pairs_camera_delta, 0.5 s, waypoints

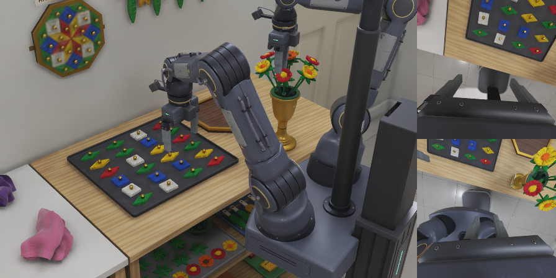R 214 -213 1682, 0 83 55, 48 -48 73, 31. L -80 -4 1657, 0 84 55, 61 -44 66, 110. Base. Camera 1189, 0 -83 -55

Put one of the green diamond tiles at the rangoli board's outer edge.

R: position x=+0 y=+0 z=-1 | L: position x=+0 y=+0 z=+0 rotation rx=+0.1 ry=+0.0 rz=+0.0 | base forward=-3 left=-10 turn_left=+5.5
